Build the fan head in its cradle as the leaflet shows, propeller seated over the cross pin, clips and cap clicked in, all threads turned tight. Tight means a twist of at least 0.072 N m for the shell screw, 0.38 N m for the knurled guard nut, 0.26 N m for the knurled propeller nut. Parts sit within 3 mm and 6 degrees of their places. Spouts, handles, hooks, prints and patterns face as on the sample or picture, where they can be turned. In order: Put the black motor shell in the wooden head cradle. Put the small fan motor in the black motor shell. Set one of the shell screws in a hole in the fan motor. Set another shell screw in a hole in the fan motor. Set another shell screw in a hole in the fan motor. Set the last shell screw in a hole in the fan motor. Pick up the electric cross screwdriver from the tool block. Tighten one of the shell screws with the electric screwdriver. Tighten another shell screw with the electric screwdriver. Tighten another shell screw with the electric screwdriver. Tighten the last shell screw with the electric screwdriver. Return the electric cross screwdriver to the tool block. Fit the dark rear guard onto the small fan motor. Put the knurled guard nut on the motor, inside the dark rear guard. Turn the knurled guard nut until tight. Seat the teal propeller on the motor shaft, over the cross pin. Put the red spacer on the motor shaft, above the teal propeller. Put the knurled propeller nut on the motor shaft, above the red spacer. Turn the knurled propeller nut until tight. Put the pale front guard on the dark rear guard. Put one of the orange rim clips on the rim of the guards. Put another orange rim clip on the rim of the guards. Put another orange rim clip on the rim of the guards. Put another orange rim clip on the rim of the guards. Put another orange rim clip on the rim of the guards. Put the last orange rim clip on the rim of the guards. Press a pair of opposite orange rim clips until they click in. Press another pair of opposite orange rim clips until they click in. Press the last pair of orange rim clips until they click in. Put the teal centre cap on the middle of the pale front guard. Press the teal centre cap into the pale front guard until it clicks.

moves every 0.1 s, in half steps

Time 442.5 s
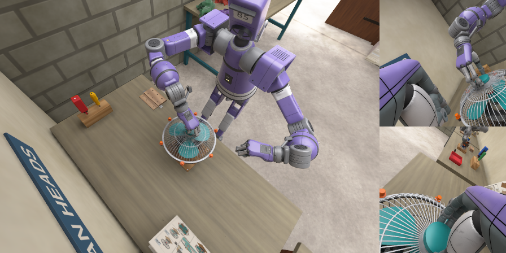C559 R515696359502600500564499423046t515515624i524576625m506576625r490543556e468650444 L563673323450586513583552479000t521456581i517452624m506456575r490460566e648680356

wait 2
Rt500506499i500497499m500497499
Rt500500501i500499500m500499500
R500502500t500499500i500501500m500501500
Rt500499500i500502500m500502500
Rt500498500i500503500m500503500
R500502500t500498500i500503500m500503500
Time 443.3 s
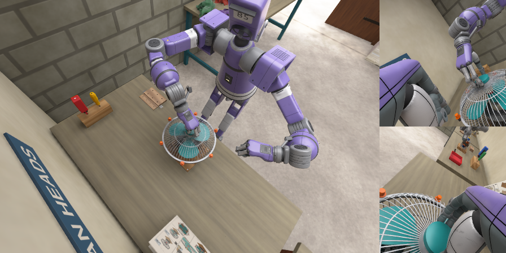C559 R515696359502600500564499423050t515513624i524578625m506578625r490543556e468650444 L563673323450586513583552479000t521456581i517452624m506456575r490460566e648680356

Rt500493500i500508500m500509500r500498504
Ri500508500r500497506
Rr500497507
Rr500499505
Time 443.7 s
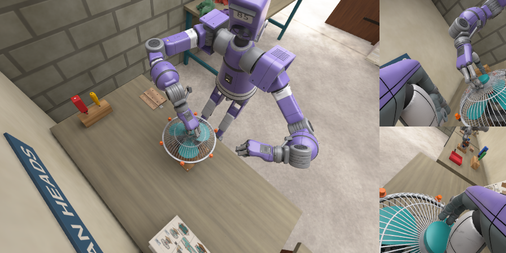C559 R515696359502600500564499423065t515507625i524586625m507587625r490540562e468650444 L563673323450586513583552479000t521456581i517452624m506456575r490460566e648680356

Rr500500504
hold
R500490500
R500470500
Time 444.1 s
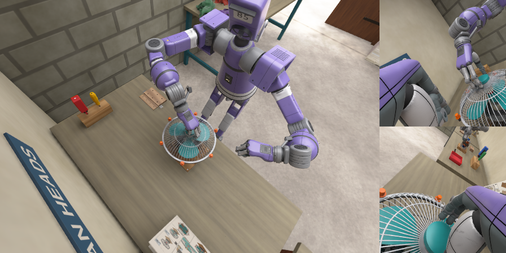C559 R515695359502600500564499423066t515506624i524587625m507587625r490540566e468650444 L563673323450586513583552479000t521456581i517452624m506456575r490460566e648680356

R500456500
R500458500
R500472500
R500486500
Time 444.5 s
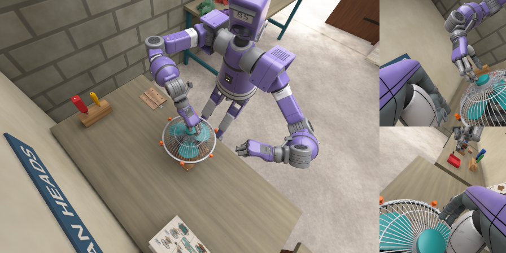C559 R515688359502600500564499423066t515506624i524587625m507587625r490540566e468646444 L563673323450586513583552479000t521456581i517452624m506456575r490460566e648680356

hold
hold
R498492500493500493500
R496486501487502482500
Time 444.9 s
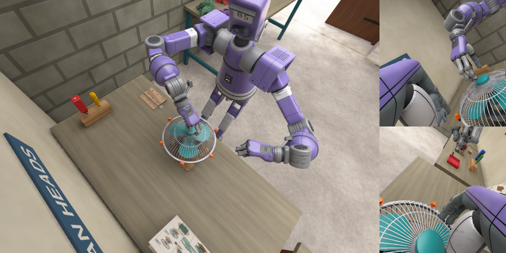C559 R515687359503600498564497423066t515506624i524587625m507587625r490540566e467646444 L563673323450586513583552479000t521456581i517452624m506456575r490460566e648680356

R494484503484504476500
R494486503484504476500
R492488501484502476500e489528534
R490494499487502478500
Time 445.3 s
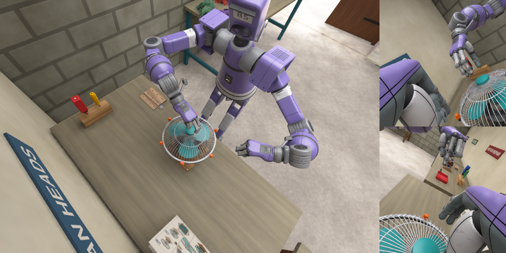C559 R515683359520597487560478424066t515506624i524587625m507587625r490540566e465652451 L563673323450586513583552479000t521456581i517452624m506456575r490460566e648680356

R492498499492502485500
hold
R500500500
hold
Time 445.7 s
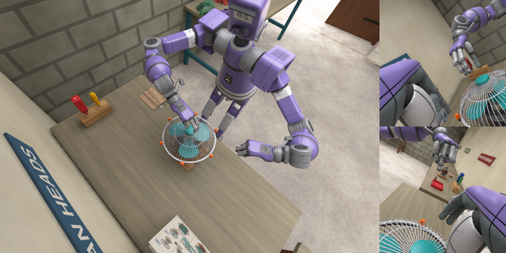C559 R514683359526595484558471424066t515506624i524587625m507587625r490540566e464655453 L563673323450586513583552479000t521456581i517452624m506456575r490460566e648680356

Ri500501500
Rt516507501i500510499m500504500r500500502
Rt544532494i501527493m500517500r500499516
Rt555556478i502543482m499539495r497525548
Rt537573460i502539479m498555482r494576547
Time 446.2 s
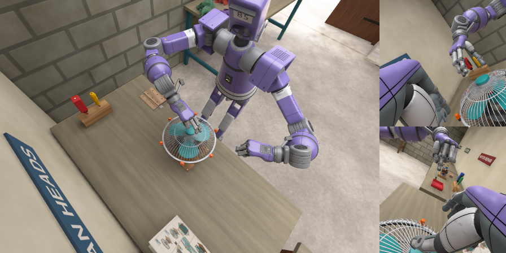C559 R514683359526595484558471424062t557533620i525614619m506606626r490540587e464655453 L563673323450586513583552479000t521456581i517452624m506456575r490460566e648680356

Rt499570455i502528480m498546477r493598517
Rt486545469m499521487r496576487
Rt487520486i500505495m499509492
Rt494502500i496490509m499495504r500510491
